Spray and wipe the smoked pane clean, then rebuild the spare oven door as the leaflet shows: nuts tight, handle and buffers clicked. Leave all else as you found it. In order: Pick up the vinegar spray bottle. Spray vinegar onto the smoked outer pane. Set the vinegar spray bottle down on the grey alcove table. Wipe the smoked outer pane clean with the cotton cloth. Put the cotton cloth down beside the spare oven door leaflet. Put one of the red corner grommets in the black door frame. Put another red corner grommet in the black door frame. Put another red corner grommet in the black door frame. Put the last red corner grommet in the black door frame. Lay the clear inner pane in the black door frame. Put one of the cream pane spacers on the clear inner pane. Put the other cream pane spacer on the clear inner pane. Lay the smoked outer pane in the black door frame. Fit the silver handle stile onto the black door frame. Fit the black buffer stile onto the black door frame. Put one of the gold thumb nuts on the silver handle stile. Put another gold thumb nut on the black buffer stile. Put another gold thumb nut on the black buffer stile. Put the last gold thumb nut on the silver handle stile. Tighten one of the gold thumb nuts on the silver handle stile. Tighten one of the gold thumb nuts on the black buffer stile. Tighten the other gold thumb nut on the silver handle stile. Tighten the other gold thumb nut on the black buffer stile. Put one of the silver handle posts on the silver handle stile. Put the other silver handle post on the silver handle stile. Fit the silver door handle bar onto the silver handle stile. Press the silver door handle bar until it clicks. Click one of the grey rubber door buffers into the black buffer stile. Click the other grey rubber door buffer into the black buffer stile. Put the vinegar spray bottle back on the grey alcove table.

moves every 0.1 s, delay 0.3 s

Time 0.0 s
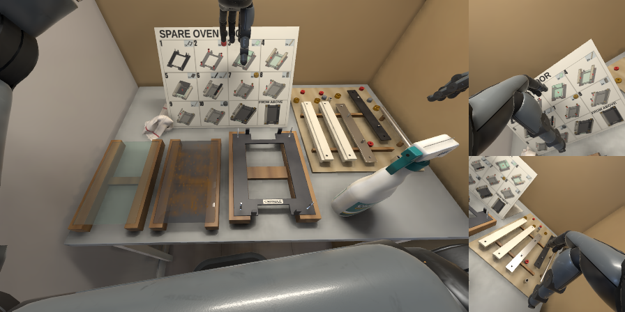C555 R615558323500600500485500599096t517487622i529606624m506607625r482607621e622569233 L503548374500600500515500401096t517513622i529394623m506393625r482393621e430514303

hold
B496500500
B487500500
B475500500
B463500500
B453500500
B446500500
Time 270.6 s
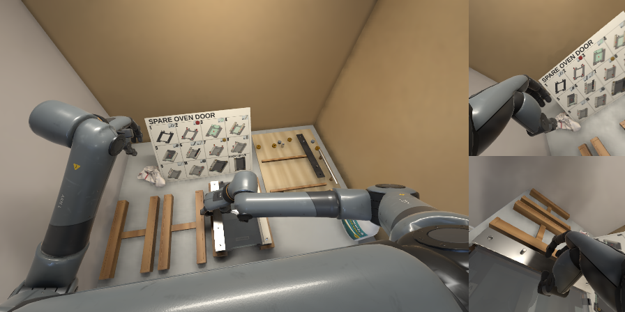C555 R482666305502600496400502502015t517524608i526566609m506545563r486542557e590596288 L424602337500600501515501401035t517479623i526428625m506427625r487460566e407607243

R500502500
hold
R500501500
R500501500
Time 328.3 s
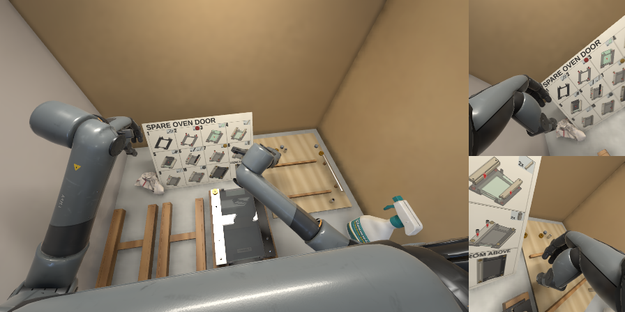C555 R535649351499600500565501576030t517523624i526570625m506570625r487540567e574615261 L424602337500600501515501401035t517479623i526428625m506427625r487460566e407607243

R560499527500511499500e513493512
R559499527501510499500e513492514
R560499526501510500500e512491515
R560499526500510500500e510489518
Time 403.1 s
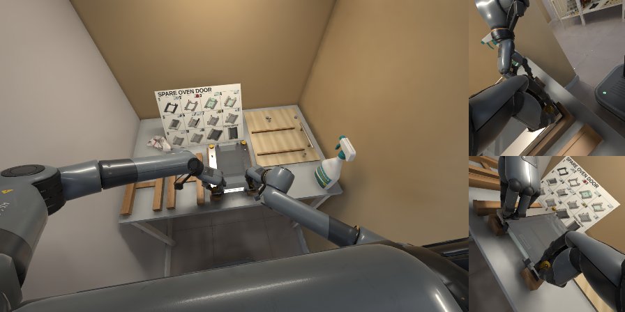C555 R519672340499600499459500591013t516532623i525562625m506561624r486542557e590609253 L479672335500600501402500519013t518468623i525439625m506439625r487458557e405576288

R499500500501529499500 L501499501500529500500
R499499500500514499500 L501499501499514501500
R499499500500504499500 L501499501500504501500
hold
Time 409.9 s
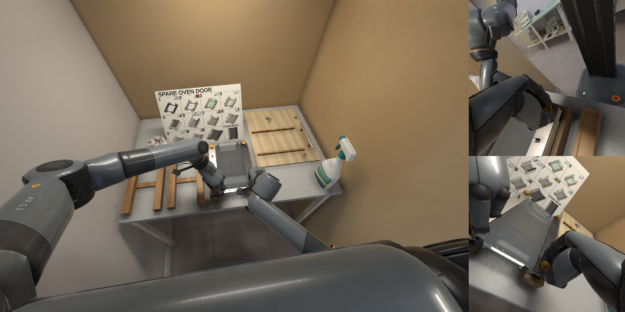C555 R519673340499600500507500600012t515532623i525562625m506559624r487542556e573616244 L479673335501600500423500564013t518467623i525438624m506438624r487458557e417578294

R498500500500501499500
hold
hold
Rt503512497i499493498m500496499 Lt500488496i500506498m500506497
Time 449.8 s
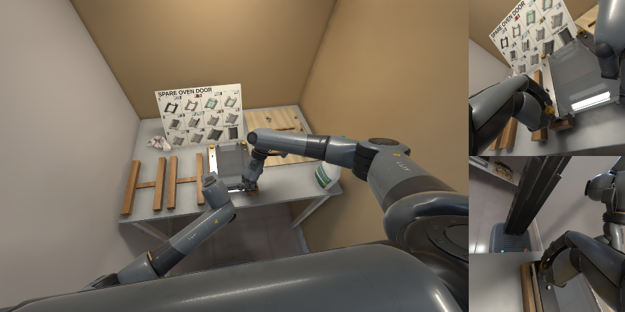C555 R519673340501600500439500421014t516531623i525562625m506561625r487540565e584579308 L479672335500600500528500404014t517469623i525437624m506438624r487459566e427616242

R501501501501551500500r500500497 L500500501500551499500t501484495i499508498m500507497r500500497
R501501500500545501500t504519494r500500497e526497476 L500500501500545499500t502483494i499509497r500500497
R501501500501539501500m500491497r500500497e520509471 L500500501500539499500m500508497r500500497
R500501500501536501500 L500500501499536500500
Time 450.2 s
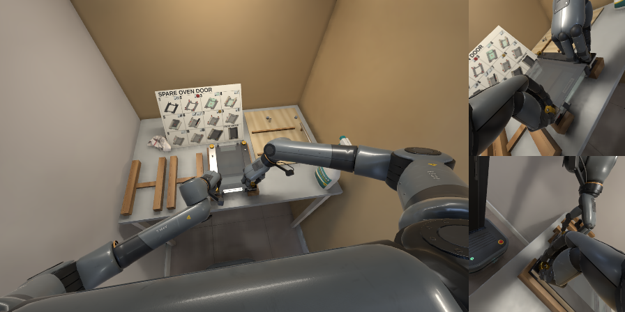C555 R519673340502600499401501485012t516532623i525561625m506560624r487540561e599577299 L479672335500600501455501411013t517468623i525438624m506439624r487459562e405604252

R500500499501533501500m500492497r500501498 L500499501499532500500r500499497
R500500499501530501500 L500500500499529499500
R500501500501528500500 L499500500499528500500
R500501500500528500500r500501499 L498500501500528501500m500507497r500499499e513465539
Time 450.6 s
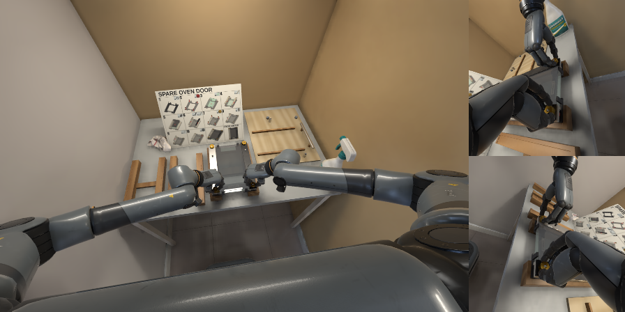C555 R519673339500600499408501538013t516532623i525561625m506560625r487540558e606584284 L479672334500600501415501448013t517468623i525438624m506439624r487459559e396586271

R500500499500529500500 L499500501500528501500e515485524
R500500499501530500500 L500500501499529500500
R499501500501530499500 L500500501499530500500e516515504
R499501500500536499500 L500500500499535500500
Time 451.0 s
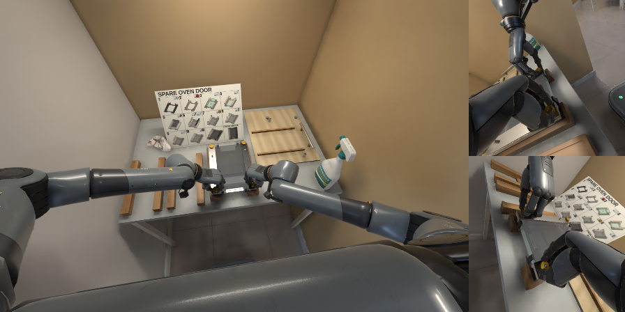C555 R519673340499600499432500573012t516532623i525562625m506560625r487542557e601598267 L479672335500600501401500488013t518467623i525437624m506439624r487458557e399572286

R500500500500546499500 L500500501499545500500
R500500500500546499500 L500500501499546500500
R500500500501538499500 L500500500499537500500t500484495
R500500500501524499500 L500499500500524501500
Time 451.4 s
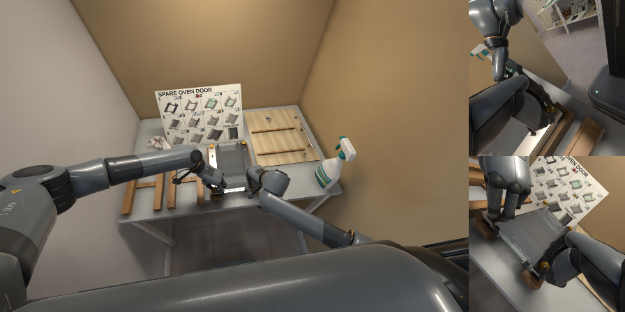C555 R519673340499600499481501598012t516532623i525562625m506560624r487542557e585612251 L479672335501600501409500542013t517467623i525437624m506439624r486458557e410578290

R500500500500511500500 L500499500500510501500
R500500500500503500500t503516495i499490497m500494497r500501499
Rt503515495i499491497 L500500500
Rt504517495i499490497
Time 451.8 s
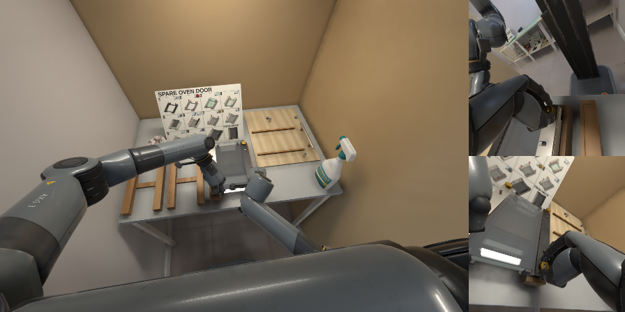C555 R519673340499600500519500598012t516531623i525561625m506560624r487542557e572616246 L479672335501600500431500573013t516467623i525437624m506439624r486458557e420579294

Rt504519494i499489496m500493497
Rt503515496i499491498m500494498 Lt501487496i500507498m500506497
Rt501505499i500497499m500498499 Lt500496499i500502499m500502499
Rt500499500i500501500m500501500 Lt500501500i500499500m500499500
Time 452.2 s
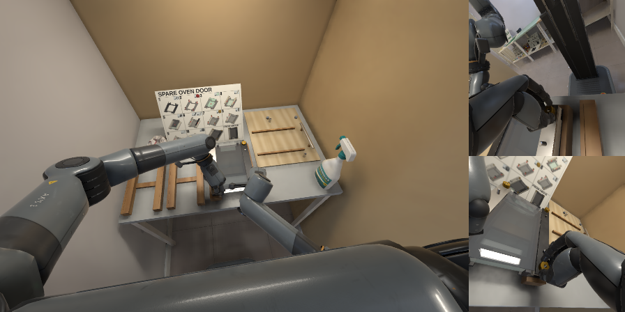C555 R519673340499600500520500598013t516531623i525561625m506560624r486543556e572616246 L479672335501600500431500572013t516468623i525438624m506439624r486458557e420579295

Rt500499500i500501500m500501500 L500500500500501500500t500501500i500499500m500499500
Rt500498500i500502500m500502500 Lt500502500i500498500m500498500
Rt500498500i500502500m500503500 Li500498500m500498500
Rt500497500i500504500m500504500
Ri500504500 Lt500501500
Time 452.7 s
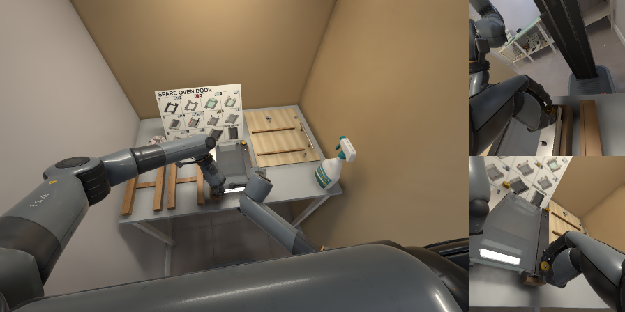C555 R519673340499600500520500598016t516529624i525563625m506561625r486543556e572616246 L479672335501600500432500573017t516470623i525436624m506437624r486458557e420579295

Rt500499500i500504500 Lt500502500m500499500r500501503
Lm500499500r500502506
R500500500500498500500 L500500500500498500500m500499500r500502507e498496501
R500500500500488500500 L500500500500488500500m500499500r500501506
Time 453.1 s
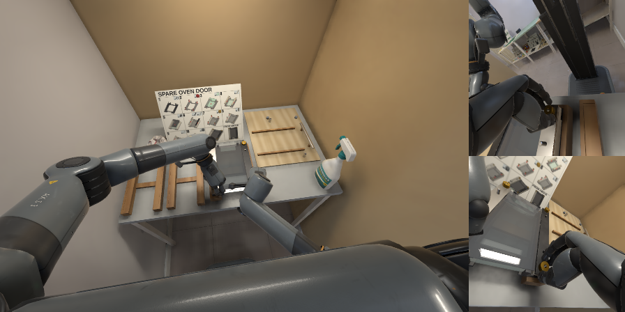C555 R519673340499600500520500598023t516526624i525567625m506565625r486543556e572616246 L479672335500600500432500573020t516471623i525434624m506435624r486458557e420579295

R500501500500476500500e529491509 L500500500500476500500r500500504
R500501500500462500500 L500501499500462500500
R500501499500453500500i500499500 L500500499500453500500
R500501499499455500500e549469537 L499500499500455500500r500500501e466491482
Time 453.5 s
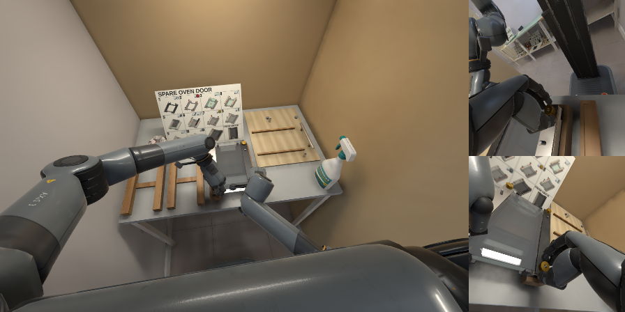C555 R519673340499600500507500600024t516526624i525568625m506565625r486543556e578615248 L479673335500600500423500564022t516472623i525434624m506434624r487460564e415578293

R501501500499462500500 L500500499501462499500i500499500
R501501500499466501500 L500500500501466499500e480495486
R501501500499467501500 L501500499500468499500e483512476
R501500500499468500500 L502499498500469499500
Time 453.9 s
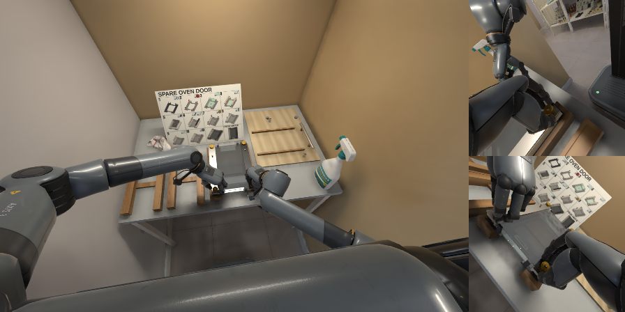C555 R519673340500600500446500584023t516526624i525568625m506565625r486543556e598603262 L478673335499600500400499505022t516472623i525434624m506434624r487460566e401575286

R501500500499469500500 L502499498501469499500
R501500500499469500500 L501500500501468499500
R501500501499468500500 L500501500501466500500
R502500501499466500500 L500501500501465501500
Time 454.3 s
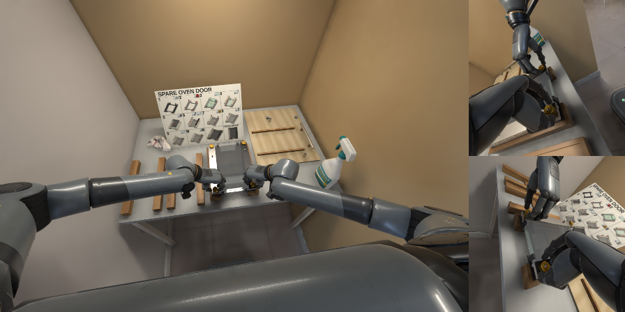C555 R519673339500600500412500548023t516526624i525567625m506565624r486543556e605586281 L479672334500600499409500458022t516472623i525433624m506434624r487460567e396584273

R501500501499463500500 L500501501501463501500
R499500500499458500500 L500500501501458501500
R498500500498452500500 L500500500501452501500
R498500500498448500500i500499500 L500500500501448501500
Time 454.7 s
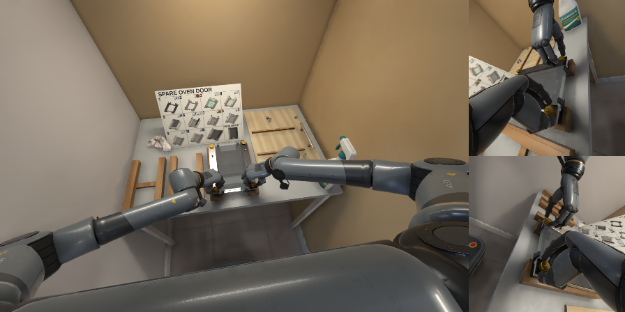C555 R520673340501600500400501500023t516526624i525567625m506565624r486543556e601575298 L479672334501600499442500419022t516472623i525433624m506434624r487460567e403602254

R499500500499448500500 L500501500501448501500e559523482
R500500500499457500500 L500501500500457501500
R499500501499469499500 L500500500500469501500e531506504
R499500500500483499500r500500501 L500500500500483502500
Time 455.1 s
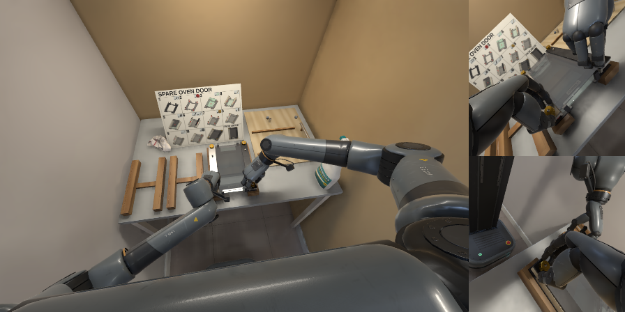C555 R519673340500600500425500434024t516526624i525568625m506565624r486543556e586578307 L479672335502600500510500401022t516472623i525433624m506434624r487460567e426616241

R499500500500494499500i500501500 L500500500500494501500
hold
hold
Rt500503500i500495500m500497500r500497510 L500500500500500501500t501499500i500501500m500502500
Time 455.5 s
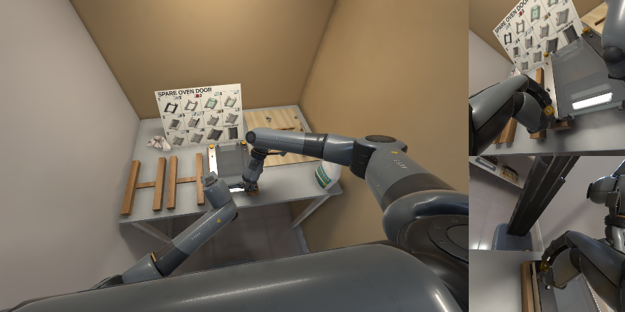C555 R519673340500600500456500410023t516527624i525567625m506565625r486543557e579579310 L479672335501600500547500412022t516472623i525433624m506434624r487460567e434617241

Rt501506500i499493500m500495500 Lt501496500i500503500m500504500
Rm500495500 Lm500504500
Rt500506500i500498499m500495500 Li500503500m500504500
Rt500504499i500494498m500498499 Lt500502500i500503500m500500501
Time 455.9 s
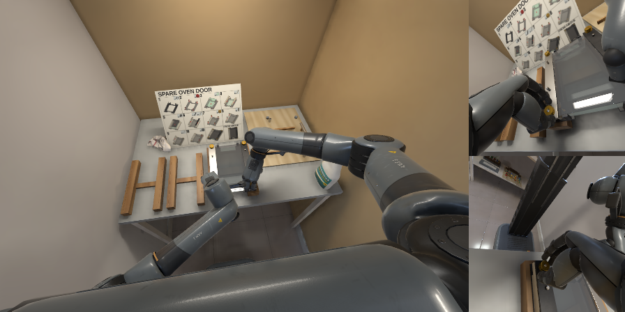C555 R519673340500600500456500410021t516527624i525566625m506564625r487541562e579579310 L479672335501600501548500412021t517472623i525434624m506435624r487460567e434617242

Rt501515495i499489497m500494497r500501498 L500500500i500504500m500499500
Rt503524491i499484495m500489494r500500497 Lt500495499i500501500m500503499
Rt503527489i499483494m500487494 Lt501484496i500505498m500508497r500500497
R500500500500502500500t504525490m500488494r500500497 L500500499500502500500t501484496i500505498m500508497
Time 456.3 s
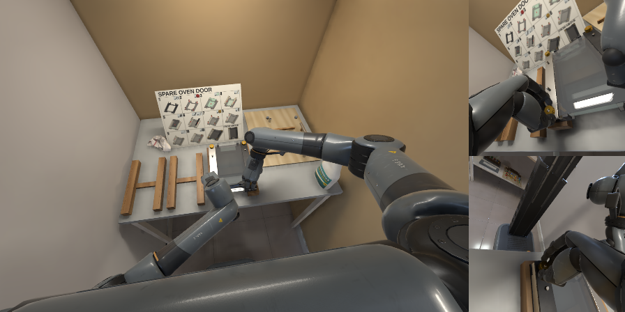C555 R519673340500600500456500410014t516531624i525563625m506561625r487540566e579579310 L479672335500600501548500412018t517472623i525437625m506437625r487460567e434617242

R500500500500511500500r500500497 L500500500500511500500t501488496m500506497r500500497
R500500500500523500500t505522492i499485495m500490496r500500497e518497492 L499500500500523500500t502486496i499507498m500507497r500500497e472494501
R500501499500537500500t505524491i499484495m500489495r500500497 L499500500500538500500t502484495i499508498m500508497r500500497
R500501499501548500500t505525490r500500497 L499500501500549499500t501481494i499509497m500509496r500500497
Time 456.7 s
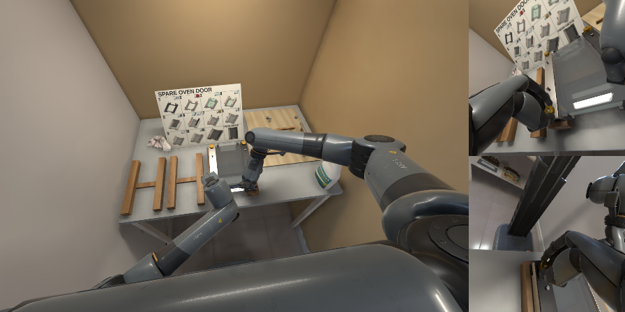C555 R519673340500600499450500414012t515533623i525563625m506560624r487540562e580579310 L479673334500600500541500409014t517468623i525437624m506439624r487460564e432617241

R501501500501552500500e539492477 L500499500500551499500t501479492i499510496m500510495r500500497e445473522
R501501500501550500500r500501498 L500500500500550499500t502476491i499512496m500511495
R501501501500545500500 L500500501500545499500r500499497
R501502500500539501500e520505476 L500499501499539499500
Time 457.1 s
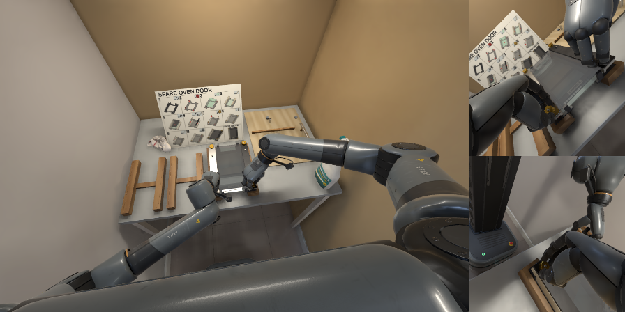C555 R519673340501600500407501463012t515532623i525561625m506560624r487540559e595577302 L479672335500600501477501403013t518467623i525437624m506439624r487460560e411609247

R500501500501535501500t507526489m500488494r500501499e516522464 L501500500499536500500t501477491
R499501500501533501500e510536453 L501500500500534500500r500499499
R500501500501531500500 L500500500499531499500
R500501500501530500500 L500500500499529499500
